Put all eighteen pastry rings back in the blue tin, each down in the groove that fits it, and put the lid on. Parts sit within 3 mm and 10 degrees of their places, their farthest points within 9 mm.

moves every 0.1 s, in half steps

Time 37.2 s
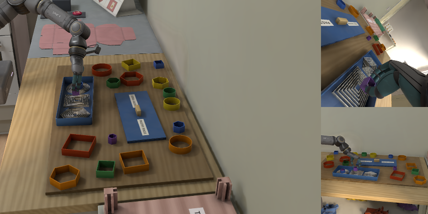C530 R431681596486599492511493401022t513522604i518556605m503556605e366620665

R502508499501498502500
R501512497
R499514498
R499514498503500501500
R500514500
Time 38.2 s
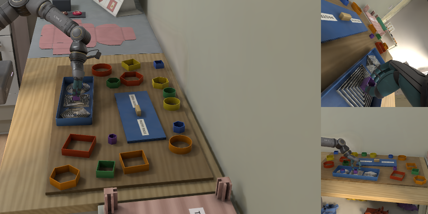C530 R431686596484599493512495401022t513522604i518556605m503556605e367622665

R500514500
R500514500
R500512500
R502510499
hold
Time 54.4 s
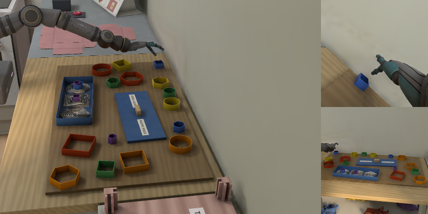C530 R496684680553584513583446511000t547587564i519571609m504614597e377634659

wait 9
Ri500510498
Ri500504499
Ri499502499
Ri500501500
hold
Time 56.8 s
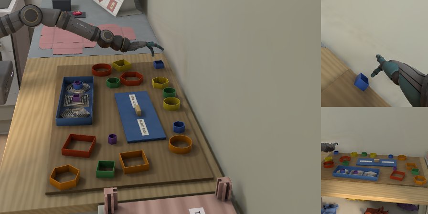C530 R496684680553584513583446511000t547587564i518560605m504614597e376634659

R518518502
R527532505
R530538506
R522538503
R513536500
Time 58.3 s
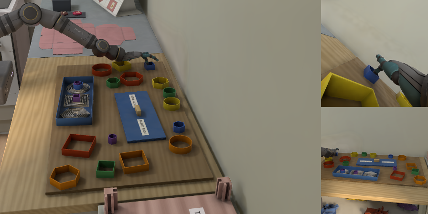C530 R489695675549586513585449511000t547587564i518560606m504614597e374633662

R453500476e473466520
R455500476e474468516
R454500478e476470515
R455498476e476470511
R455498474e477472508
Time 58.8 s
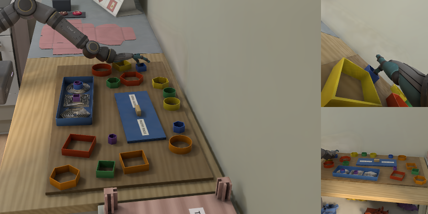C530 R481695671549586513585449511000t547587564i518560606m504614597e369626666

R458500477e479474507
R464500481e482478504
R474498486e486482503
R487492492e491486499
R497482497e494488496
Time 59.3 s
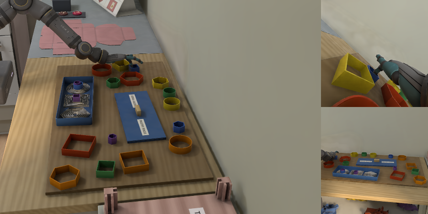C530 R473695667549586513585449511000t547587564i518560606m504614597e366622667

R503466501e490480491
R504448501e486470484
R502432499e479460478
R501424497e478456474
R499432498e479460476
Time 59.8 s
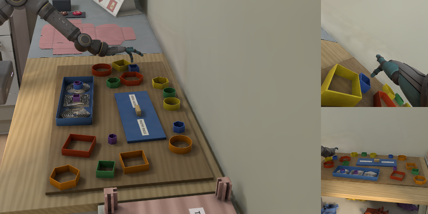C530 R473684667549586513586450511000t547587564i518560606m504614597e363616663

R499446498e484470480
R500468500e491482486
Re495492493
hold
hold
Rt500500501
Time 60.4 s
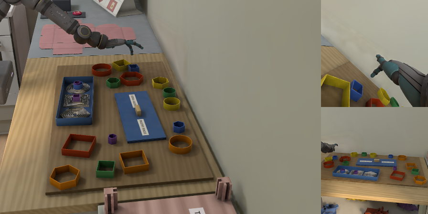C530 R473677667549586513586450511000t547587564i518560606m504614597e360612661

Rt511492503i500508500
Rt524467516i500525498m500500499
Rt517437529i500539491m500498496
Rt487413531i500538487m500499494
Rt449409514i500528486m500498495
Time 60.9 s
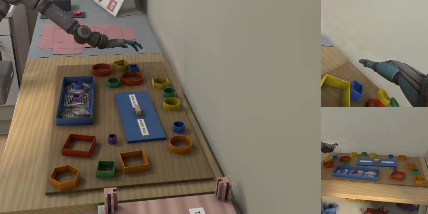C530 R473677667549586513586450511039t568549584i518588602m504612596e360612661

Rt448434499i500516490m500499496
Rt466463490
Rt485486491
R501500497499500503500t495505504i500496503m500496503
R504502501498498505500t496528514i500490508m500491508
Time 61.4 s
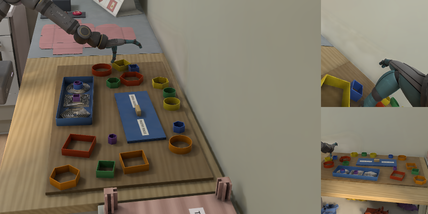C530 R473678667549586513586450511080t514470592i518610590m504610591e361612661

R510504505497496510500t498518510i500487509m500488509
R513506508495494517500t499505503i500487509m500488509
R516508509494490524500t500498499i500487508m500487508
R513518506492490524500t500495498i500488506m500487506
R513510502491492518500t500503502i500486504m500487503
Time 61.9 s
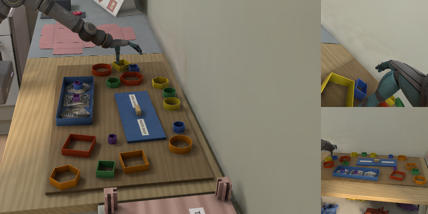C530 R475680669537592511591462517080t513485601i518591603m504593604e365611649

R513488500493494511500t500504502i500488502m499487501
R511478502496494508500t500507503i500491501m499489500
R509476501497494510500t500511502i500490500m500487500
R505486502498494511500t500512502i500489500m500488500
R506494504498494511500i500495500m500495500
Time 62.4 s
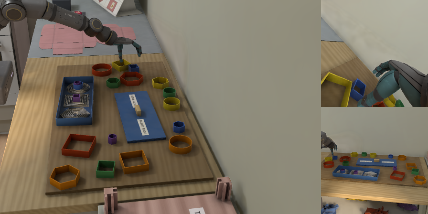C530 R477679669529595508593470522065t513496604i518574605m503573605e371616628

R508498506495492517500t500510500i500496500m500496500
R513502508490488527500t500504500i500499500m500499500
R517504507487484534500t501510501i500491500m500495500
R517508507487484536500t500501500i500499500m500499500
R513512506490486531500t500503500
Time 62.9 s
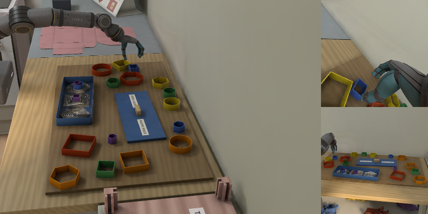C530 R479679670511599503594488531048t513507605i518566605m503568605e378628627

R508516504494490524500
R503516503495494515500t500503499
Rt500504500i500496500m500498500
Rt501519498i499487499m500493499
Rt500504500i500498500m500499500
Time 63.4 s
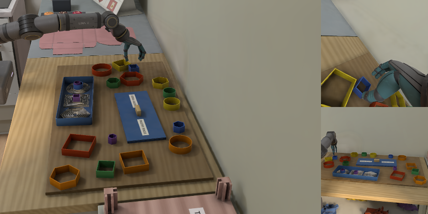C530 R480682670500600500594500535042t513512605i518565605m503567605e382637634

Rt500498500i500504500m500502500
hold
hold
R499506498t500497500
R500514500
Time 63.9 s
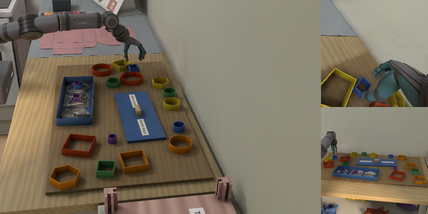C530 R480682670500600500594500535046t513510605i518569605m503569605e382637634

R502526499
R502536499
R502538499
R499536498
R499528498
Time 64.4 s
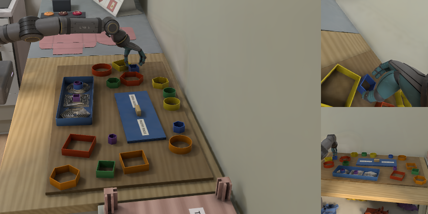C530 R480688670500600500594500535047t513509605i518569605m503569605e382639633

R499524498
R499516498
hold
hold
hold
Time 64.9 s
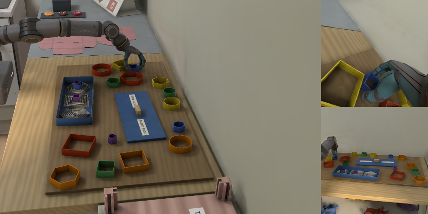C530 R480692670500600500594500535047t513509605i518569605m503569605e383639632

hold
Rt500505500i500495500m500495500
hold
Rt500505500i500495500
Rt500505500i500495500m500495500
Rt500504500i500495500m500496500
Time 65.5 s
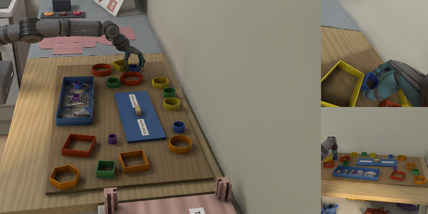C530 R480692670500600500594500535036t513514605i518563605m503563605e383639632

Rt500499500i500498500m500495500
Rt500503500m500501500
Rt500508498i500496499m500500499
Rt501514498i500494499m500499500
Rt501512498m500497499
R500494500i500492498m500495499
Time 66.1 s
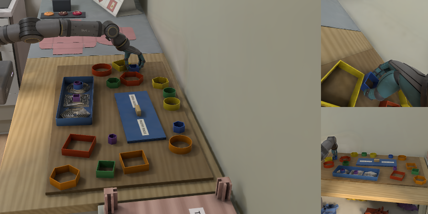C530 R480692670500600500594500535034t513516604i518563605m503564605e383639632

R500482500
R499466498
R498450494i499493499
R489442481
R471442455500504500500
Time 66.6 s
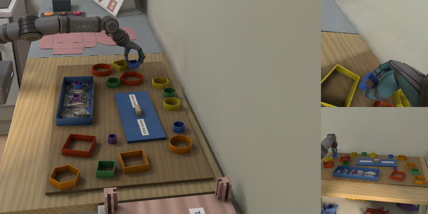C530 R480685670500600500594500535034t513516604i518562605m503563605e382637632

R452452426500506500500e458424413
R435462402500510500500e442416396
R424472389500510500500
R421480384501510502500
R418486383501510502500
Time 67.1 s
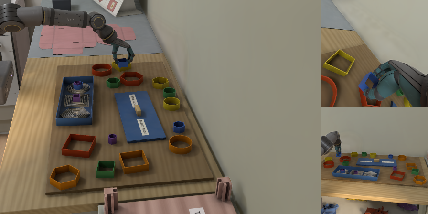C530 R467677651501600500595499530034t513516604i517562605m503563605e370620613

R420492382501510502500
R420494382501510502500
R422496381501510502500
R422500381501510502500
R422504381500510500500e412480450
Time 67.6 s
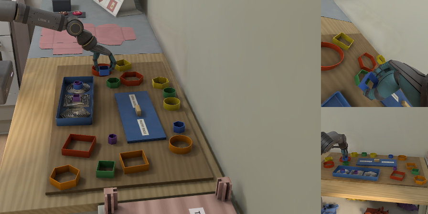C530 R451676627501600500597499523034t513516604i517562605m503563605e352610601

R420506382498510501500e414486454
R422510383498510501500
R426514388501510502500
R432520399501510502500
R445524418
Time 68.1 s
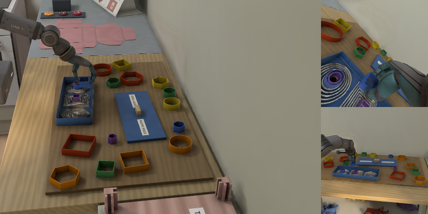C530 R435679603501600500599499516034t513516604i517562605m503563605e335609592

R463526443
R480522467501502502500
R491514486
hold
hold
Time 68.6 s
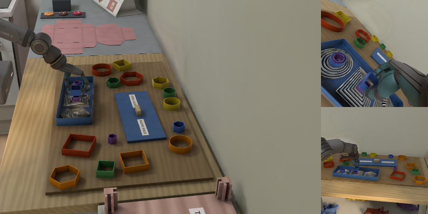C530 R430682596500600500599500514034t513516604i517562605m503563605e330610589

Rt499511498
hold
hold
hold
R503500501
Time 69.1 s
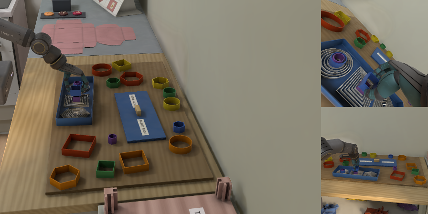C530 R430682596500600500599500514034t512516604i517562605m503563605e330610589

hold
hold
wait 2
R502504499499502498500t502511498
R503506501499504498500
R503508501
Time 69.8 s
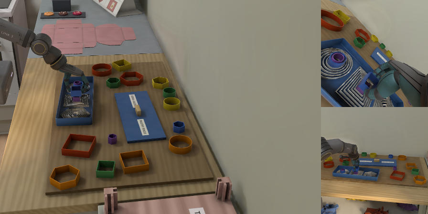C530 R430683596501600500599499512034t513516604i517562605m503563605e331610590

R501508502499504498500
R500510500497504499500
R500512500
R500514500
R503514501
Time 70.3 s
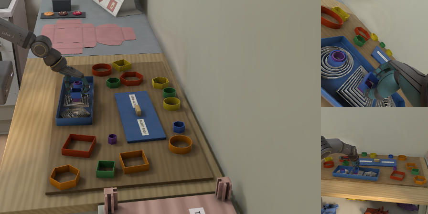C530 R430685596501600499599499510034t513516604i517562605m503563605e332609591

R502514499
R500514500
R500514500
R501514502
R503514501
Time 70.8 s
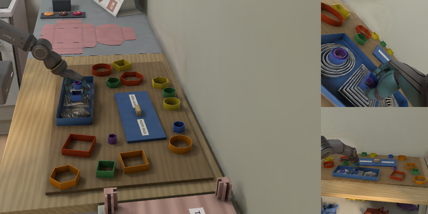C530 R430688596501600499599499510034t513516604i517562605m503563605e333609591

R502514499
R502514499
R500512500
hold
R503498501
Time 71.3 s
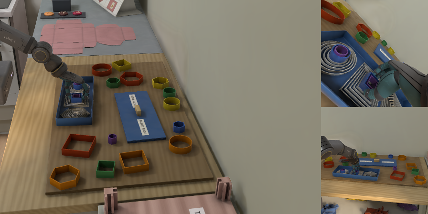C530 R430691596501600499599499510034t513515604i517562605m503563605e334610591

hold
R502492499
hold
Rt500511498i500493499
hold
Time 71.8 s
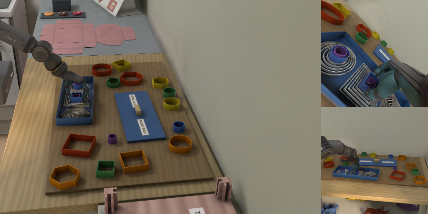C530 R430690596501600499599499510034t513515604i518562605m503562605e333609591

hold
R500496500
R500492500
hold
R499496503499498498500
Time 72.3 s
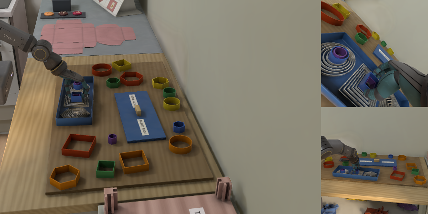C530 R430689596501600499599499510034t512515604i518562605m503563605e333609591

R501502502
R501508502
R500512500
R500514500
hold
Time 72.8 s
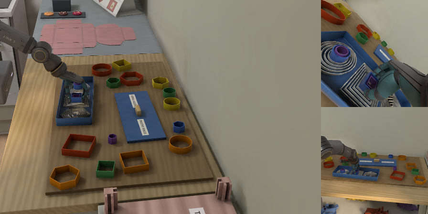C530 R430691596502600499599498511034t512515604i518562605m503563605e333609591

hold
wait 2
Rt500506499i500496499m500498499
R501498502t501500500i500499500m500499500
Rt500499500i500501500m500501500
R500496500t500498500i500502500m500502500
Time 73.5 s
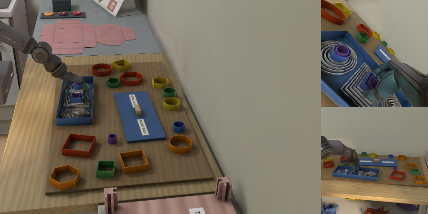C530 R430691596502600499599498511037t513513604i518563605m503563605e333609591

R502496499t500498500i500503500m500503500
R502494499t500498500i500503500m500503500
R500490500t500497500i500505500m500504500
R500482500
R499468504
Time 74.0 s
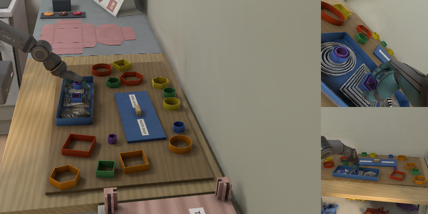C530 R430689596502600499599498511045t512511604i518568605m503568605e333609591

R500454513
R497448539500496500500
R492452568503492501500
R490470597503490503500
R488490608503488503500
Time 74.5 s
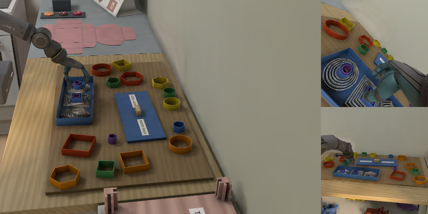C530 R429680607501600500599499515046t512510604i518569605m503568605e330605595

R489514601501490504500
R490530586501490502500
R495536557
R496532531
R500520513
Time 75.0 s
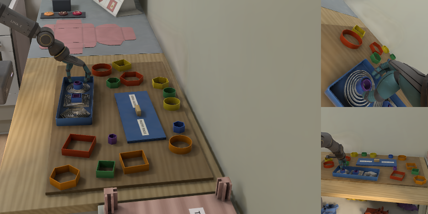C530 R427686621500600500598500520046t512510604i518569605m503568605e334601602

hold
hold
R500500500
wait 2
R504502499
R506504500
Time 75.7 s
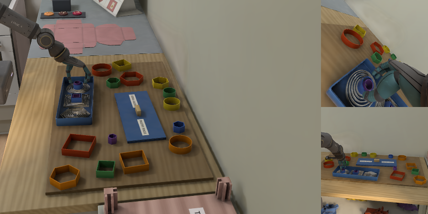C530 R427686622500600500598500520046t512510604i518569605m503568605e335601602

R508504499
R509504501
R509502501
R507502502
R507500502
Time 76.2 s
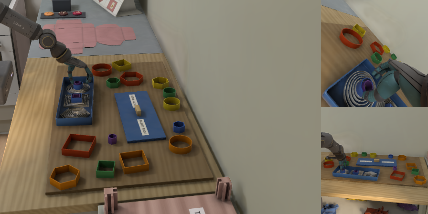C530 R429687622500600500598500520046t512510604i518569605m503568605e336601602

hold
R504500501
R504500501
R504500501
R505500502
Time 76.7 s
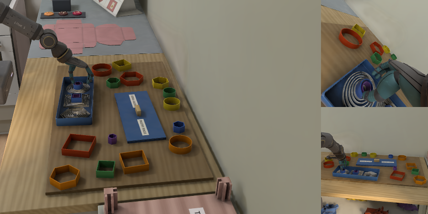C530 R429687622500600500598500520046t512510604i518569605m503568605e337602602

R504500501
hold
hold
hold
R502488499t500498500i500502500m500503500
R502476495502504499500t500493500i500507500m500507500e489500493
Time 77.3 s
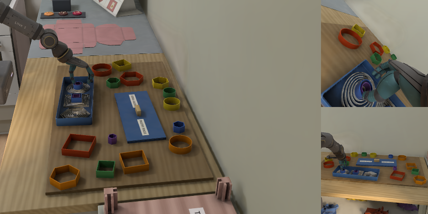C530 R430686622500600500598500520048t512509604i518570605m503570605e337602602

R507464478504512499500
R512460462506524498500
R518462443507536495500
R523468434508542493500
R524474426508546493500
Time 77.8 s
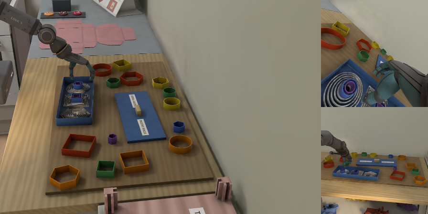C530 R433679613504600504600496500059t512503604i518576605m503575605e335600604

R526480423508548493500
R524484424508548493500
R524486426508548493500
R524488426508548493500
R524490424508550493500
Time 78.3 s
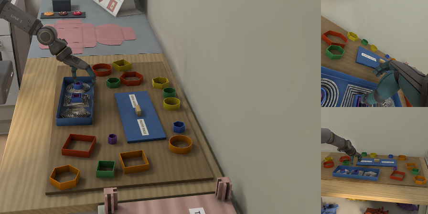C530 R438676599510599508595493469059t512503604i518576605m503575605e337598609

R524494424507550491500
R524494424507548491500
R524496426508548493500
R524496426508548493500
R524498426508548493500e535518498
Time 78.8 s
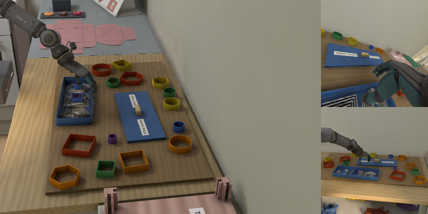C530 R443675583518598510578492438059t512503604i518576605m503575605e343599611

R524500426507548491500e534520494
R524500424508548493500
R524502426510550492500
R524504426510550492500
R524506426508548493500
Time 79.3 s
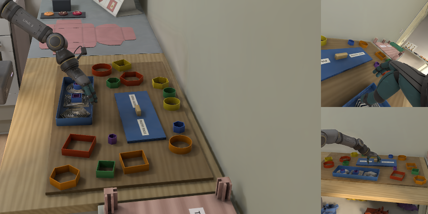C530 R449675566527596508549494413059t512503604i518576605m503575605e351604610

R524506426507548491500
R525506427508548493500
R525510427508548493500
R525512427508548493500
R523516433506544494500
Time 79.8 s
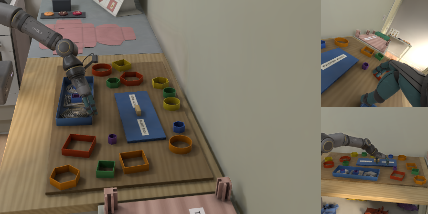C530 R454677551534594504516498401059t512503604i518576605m503575605e361614606

R520518442506538494500
R515520459504528494500
R509522471503520497500
R505516483
hold
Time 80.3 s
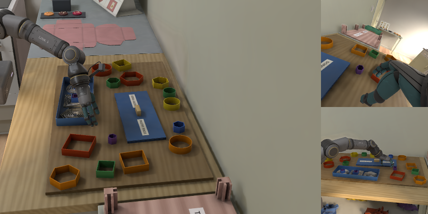C530 R456681543537593500499501400059t512503604i518576605m503575605e367624604

hold
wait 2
B500497500
B500487500
B500472500
B500457500
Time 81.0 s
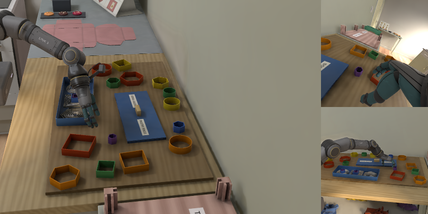C530 R457681541537593500499500400059t512503604i518576605m503575605e368624599

B500446499
B500438499
B500434500
B500434500
B500439500
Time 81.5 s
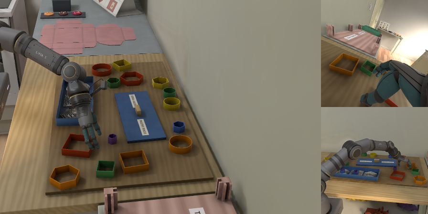C530 R463681509537593500499500400059t512503604i518576605m503575605e374624570

B500447499
B500459500
B500473500
B500488500
hold
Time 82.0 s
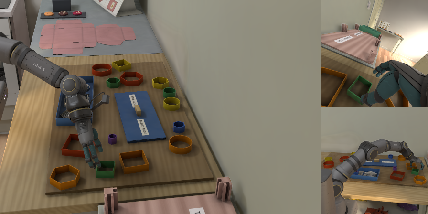C530 R466682490537593500499501400059t512503604i518576605m503575605e377624551

hold
hold
hold
hold
hold
R504506501
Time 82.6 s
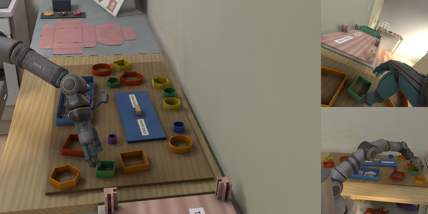C530 R466681491537593500499500400059t512503604i518576605m503575605e377624552

R510516503
R516530503
R518540504
R518538502499500498500
R516536503
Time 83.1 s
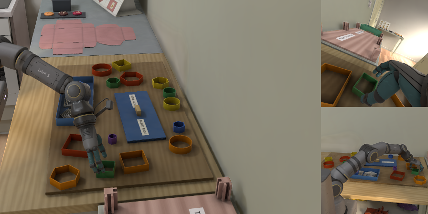C530 R469688491537593500499500400059t512503604i518576605m503575605e380629552

R513528502
R511524502
R506516500
hold
hold
